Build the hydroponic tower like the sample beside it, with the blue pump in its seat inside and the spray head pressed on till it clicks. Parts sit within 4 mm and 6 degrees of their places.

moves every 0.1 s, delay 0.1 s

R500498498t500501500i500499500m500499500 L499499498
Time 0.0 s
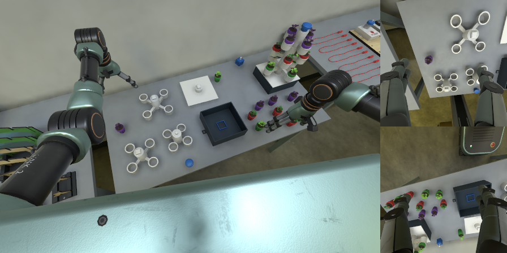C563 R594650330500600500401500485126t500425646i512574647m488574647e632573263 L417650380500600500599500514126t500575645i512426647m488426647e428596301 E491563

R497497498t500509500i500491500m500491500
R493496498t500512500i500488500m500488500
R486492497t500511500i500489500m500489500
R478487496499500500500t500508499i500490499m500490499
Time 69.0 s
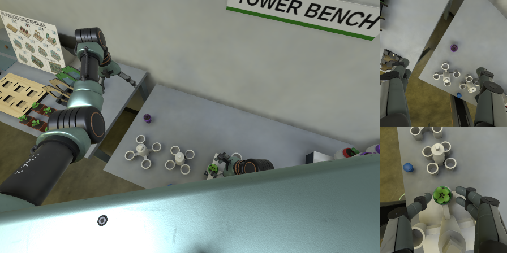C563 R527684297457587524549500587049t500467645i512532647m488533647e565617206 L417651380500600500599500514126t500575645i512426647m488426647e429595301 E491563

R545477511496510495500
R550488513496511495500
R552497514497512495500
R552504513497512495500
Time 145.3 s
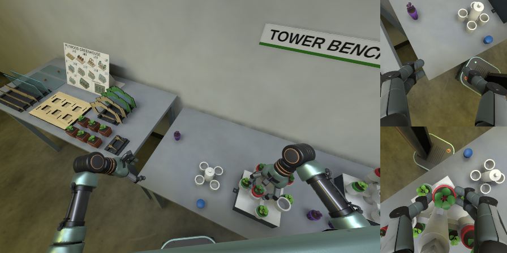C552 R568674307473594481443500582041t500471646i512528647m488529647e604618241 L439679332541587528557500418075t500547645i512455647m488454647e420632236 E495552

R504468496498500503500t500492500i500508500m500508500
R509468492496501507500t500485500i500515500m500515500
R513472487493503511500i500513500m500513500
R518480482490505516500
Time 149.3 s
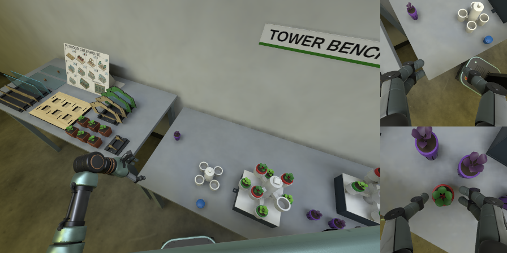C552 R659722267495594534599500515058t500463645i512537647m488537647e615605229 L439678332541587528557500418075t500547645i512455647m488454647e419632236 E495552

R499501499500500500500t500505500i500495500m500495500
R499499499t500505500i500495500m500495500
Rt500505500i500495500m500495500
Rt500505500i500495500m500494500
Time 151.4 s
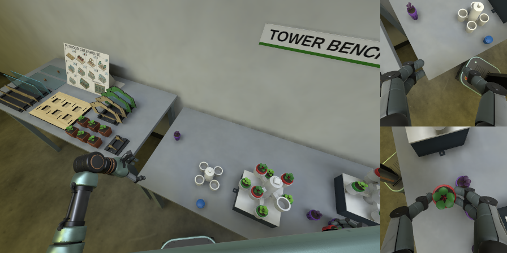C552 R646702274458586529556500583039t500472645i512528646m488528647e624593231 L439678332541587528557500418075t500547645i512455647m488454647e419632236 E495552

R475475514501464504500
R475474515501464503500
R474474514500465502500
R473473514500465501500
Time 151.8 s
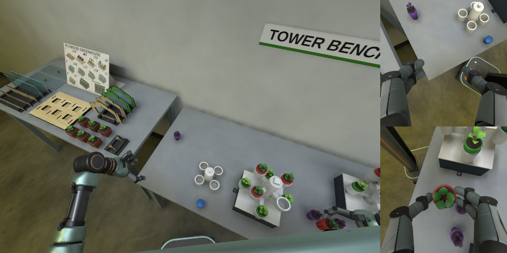C552 R636692280444583504507500600039t500472645i512528646m488528647e628588237 L439679332541587528557500418075t500547645i512455647m488454647e419632236 E495552

R471472514500465500500
R470472514501465500500
R468471515501464499500
R467471515502464497500
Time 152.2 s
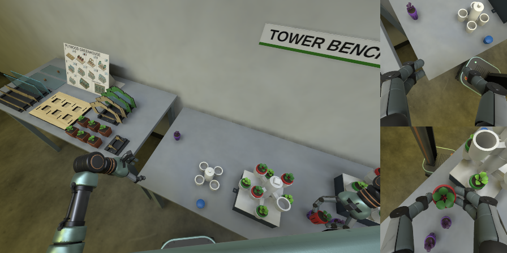C552 R625681285449583477458500591039t500472645i512528646m488528647e631582242 L439679332541587528557500418075t500547645i512455647m488454647e419632236 E495552

R465472514503465496500
R464472512505466496500
R462472512506466497500
R461474511507466497500
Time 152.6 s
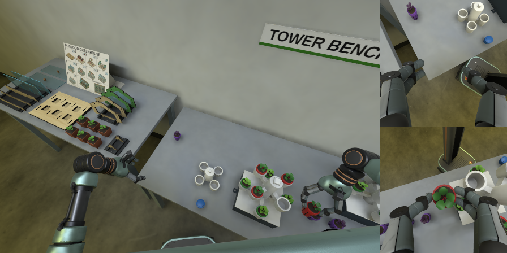C552 R612670291470586459419500558039t500472645i512528646m488528647e632579246 L439679332541587528557500418075t500547645i512455647m488454647e419632236 E495552

R460480510509468497500
R463487507510471498500
R471498504508479499500
R480507501506487499500
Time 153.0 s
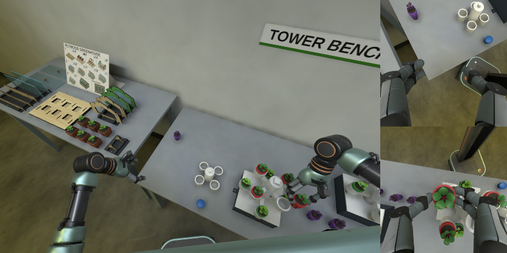C552 R597662296494592461401500516039t500472645i512528646m488528647e628589246 L439679332541587528557500418075t500547645i512455647m488454647e419632236 E495552

R489510499503493500500
R496507499
hold
hold
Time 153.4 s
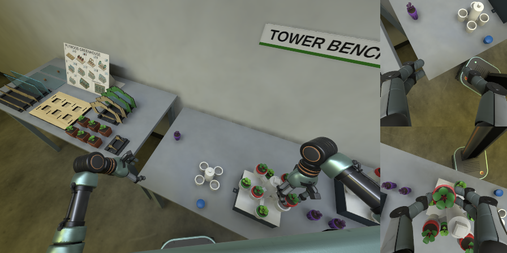C552 R592665296499594466400500503039t500472645i512528646m488528647e621600243 L439679332541587528557500418075t500547645i512455647m488454647e420632236 E495552

hold
R499504499
R498510498
R499515498
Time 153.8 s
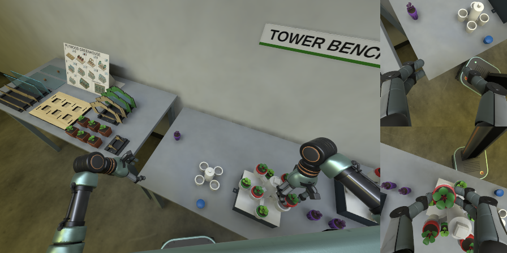C552 R592666296499594466400500503039t500472645i512528646m488528647e621601242 L439679332541587528557500418075t500547645i512455647m488454647e419632236 E495552

R499517499
R499516499
R499513499
R500508499501500499500
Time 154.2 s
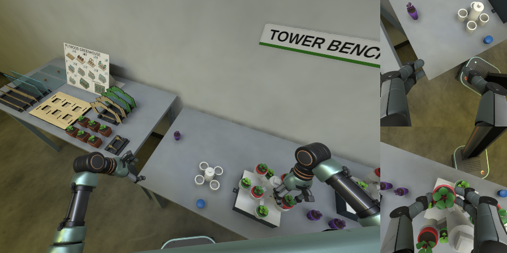C552 R592673296498594465400500504039t500472645i512528646m488528647e615608241 L439679332541587528557500418075t500547645i512455647m488454647e419632236 E495552

R500504499
hold
hold
hold
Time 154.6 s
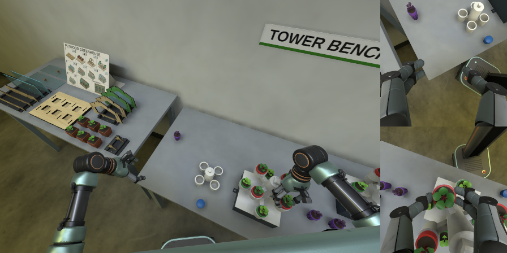C552 R592675296499594466400500504039t500472645i512528646m488528647e613610240 L439679332541587528557500418075t500547645i512455647m488454647e419632236 E495552

Rt500505499i500496499m500496499
R500497499t500499500i500499500m500499500
R500491499t500498500i500502500m500502500
R500485499t500497500i500503500m500503500
R500474500t500497500i500504500m500504500
R500463502500501500500t500493500i500508500m500508500
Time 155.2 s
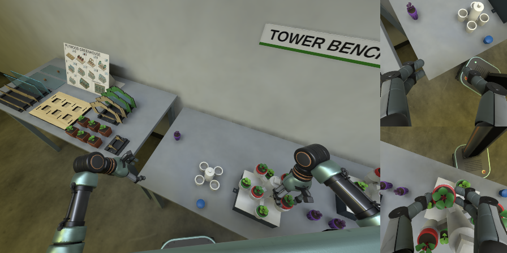C552 R592672296499594466400500504043t500469646i512529647m488529647e616607240 L439679332541587528557500418075t500547645i512455647m488454647e420632236 E495552

R501451506500504500500t500485500i500515500m500515500
R501445511500507500500t500486500i500514500m500514500
R504444521501513499500
R506448531502520499500
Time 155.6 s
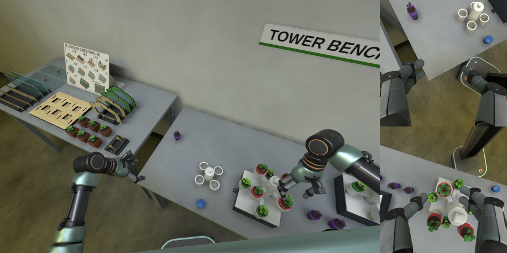C552 R592654299498594467400501508067t500457646i512541647m488541647e628588248 L439679332541587528557500418075t500547645i512455647m488454647e419632236 E495552

R508460539502528499500
R508479541501533500500
R504498542500535502500
R498512540500534503500
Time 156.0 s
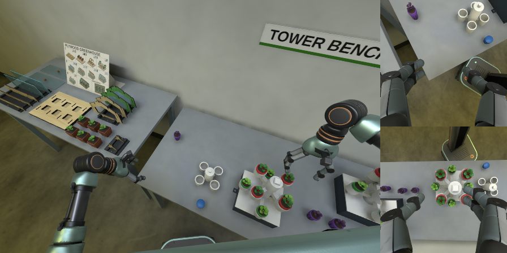C552 R596638314488595472410502544075t500453646i512546647m488546647e631581256 L439679332541587528557500418075t500547645i512455647m488454647e420632236 E495552

R484524538499534503500
R471532535499532502500
R457535529500526501500
R449535522500520500500
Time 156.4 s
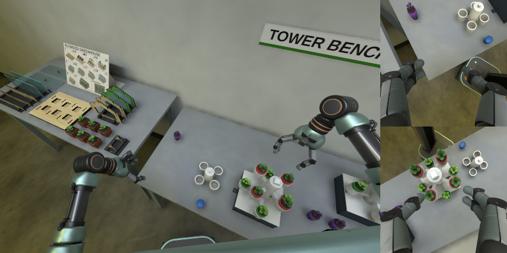C552 R590647330472594480440499580076t500453646i512546647m488546647e616603264 L439678332540587528557500418075t500547645i512455647m488454647e419632235 E495552

R445531515501514499500
R441529512501511498500
R441527509502508498500
R441527507502506497500
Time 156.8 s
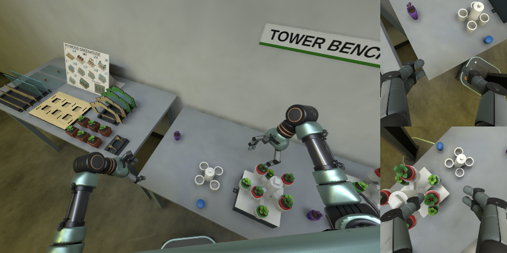C552 R568660339469594487460500592076t500453646i512546647m488546647e594621269 L439679331541587528557500418075t500547645i512455647m488454647e420632235 E495552

R441529506501504497500
R442531505501504497500
R446536504501503497500
R451541503502502496500
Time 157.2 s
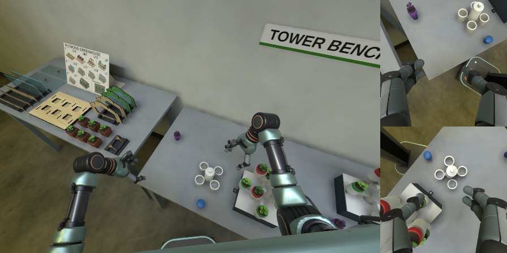C552 R545673342471595490467500594076t500453646i512546647m488546647e568629269 L439679331541587528557500418075t500547645i512455647m488454647e420632235 E495552

R461545503502502497500
R472546502501501498500
R484542501
R493533500
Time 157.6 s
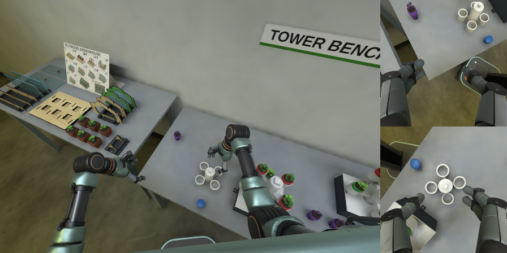C552 R529689344475596492469500595076t500453646i512546647m488546647e551630269 L440679332541587528557500418075t500547645i512455647m488454647e420632235 E495552

R498521499
R500511499501501500500
hold
hold
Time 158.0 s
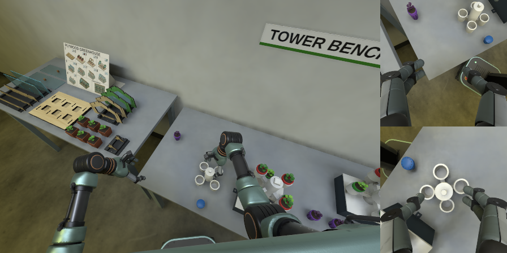C552 R526701344475597492469500595076t500453646i512546647m488546647e549629271 L439679331541587528557500418075t500547645i512455647m488454647e420632235 E495552

hold
hold
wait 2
R501500499
hold
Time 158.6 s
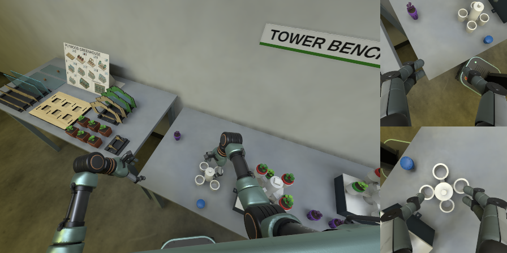C552 R526702344475597492470500595076t500453646i512546647m488546647e549630271 L439679331541587528557500418075t500547645i512455647m488454647e420632235 E495552

hold
hold
R501506499t500505500i500495500m500495500
R500514499
R500522499500499500500i500495500
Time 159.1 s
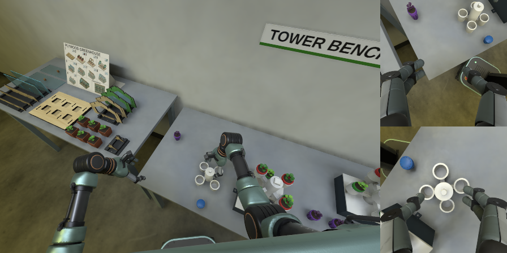C552 R526702344475597492470500595076t500453646i512546647m488546647e549629271 L439679331541587528557500418075t500547645i512455647m488454647e420632235 E495552

R500526499t500505500i500495500m500495500
R501525499t500505500i500495500m500495500
R501520499i500495500m500495500
R500512499t500505500i500495500m500495500
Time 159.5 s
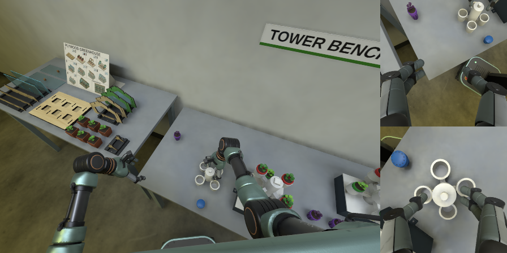C552 R526713344475597492469500595062t500460646i512539647m488539647e549628274 L439679331541587528557500418075t500547645i512455647m488454647e420632235 E495552

R500506498t500505500i500495500m500495500
R500501499t500505500i500495500m500495500
Rt500505500i500495500m500495500
Rt500505500i500495500m500495500
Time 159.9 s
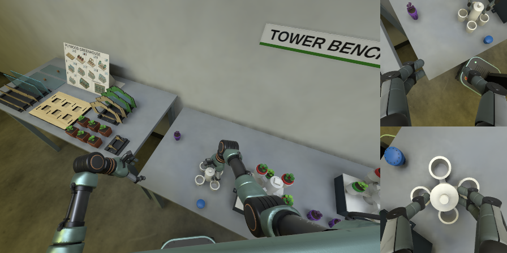C552 R526717344475597492469500595053t500465646i512534647m488534647e549628276 L439679331541587528557500418075t500547645i512455647m488454647e420632235 E495552

Rt500505500i500495500m500494500
Rt500501500i500499500m500494500
Rt500506499i500496499m500496499
Rt500517495i500488497m500489497
Rt500527490i500481494m500482494
R500497499t500528489i500479494m500479493
R500492499t500528490i500478494m500478494
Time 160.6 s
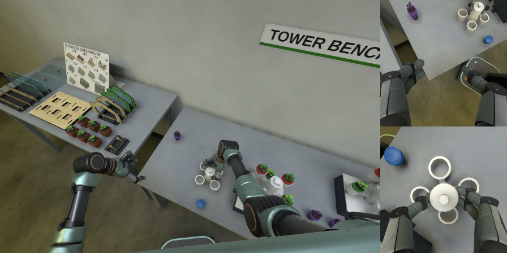C552 R526717344475597492469500595042t500470645i512530646m488529647e549628276 L439679331541587528557500418075t500547645i512455647m488454647e420632235 E495552

R500484499t500527490m500478493
R500473498
R500462497500501501500
R501450495500503502500
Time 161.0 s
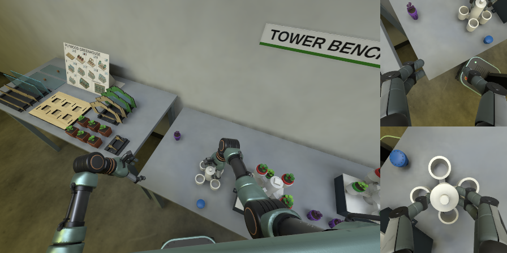C552 R526713343475597492469500595041t500471645i512530646m488529647e549629273 L439679331541587528557500418075t500547645i512455647m488454647e420632235 E495552

R502443492500504504500
R506440490501504505500
R510440488501504506500
R517440487502504507500
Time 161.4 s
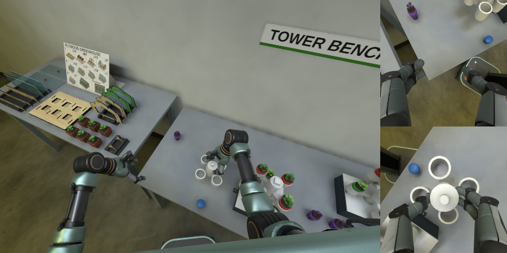C552 R526692341471596494473498596041t500471645i512530646m488529647e551631265 L439679331541587528557500418075t500547645i512455647m488454647e420632235 E495552

R523441487502503507500
R530445487503500507500
R534449487503497506500
R539451487503494504500
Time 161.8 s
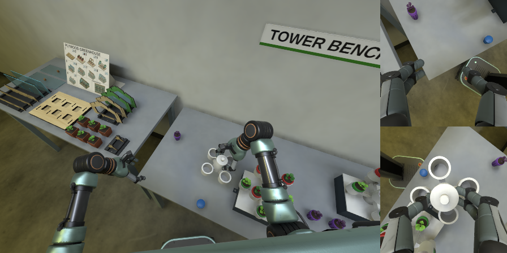C552 R535665336462592499478492597041t500471645i512530646m488529647e566632260 L439679331541587528557500418075t500547645i512455647m488454647e420632235 E495552

R542453487503490502500
R544457487503486500500
R546460486503483498500
R549462484502479496500
